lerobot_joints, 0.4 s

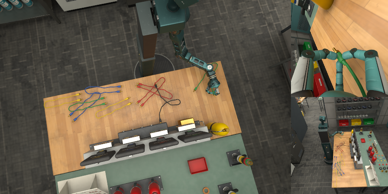R joints 41 15 78 97 40 83, 405 -464 59, 12 -73 -68, -11 67 -74, 16, tips 0 -15 134, 15 8 135, -15 9 135. Torso joints 655. Base. Camera -242 -565 1482, 3 14 -99, 98 -21 0
{"j1.pos": 40.6, "j2.pos": 14.5, "j3.pos": 77.8, "j4.pos": 96.8, "j5.pos": 40.4, "j6.pos": 83.3, "grip.pos": 11, "thumb_x.pos": 0.0, "thumb_y.pos": -15.1, "thumb_z.pos": 134.2, "index_x.pos": 14.6, "index_y.pos": 8.5, "index_z.pos": 134.9, "middle_x.pos": -14.8, "middle_y.pos": 8.6, "middle_z.pos": 134.7, "t1.pos": 654.7, "forward.pos": 0.0, "left.pos": 0.0, "turn_left.pos": 0.0}

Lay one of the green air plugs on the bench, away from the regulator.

{"j1.pos": 44.5, "j2.pos": 18.5, "j3.pos": 69.0, "j4.pos": 99.1, "j5.pos": 39.2, "j6.pos": 84.6, "grip.pos": 1, "thumb_x.pos": 0.0, "thumb_y.pos": -15.1, "thumb_z.pos": 134.5, "index_x.pos": 5.7, "index_y.pos": 5.5, "index_z.pos": 129.0, "middle_x.pos": -4.8, "middle_y.pos": 6.5, "middle_z.pos": 128.7, "t1.pos": 654.7, "forward.pos": 0.0, "left.pos": 0.0, "turn_left.pos": 0.0}
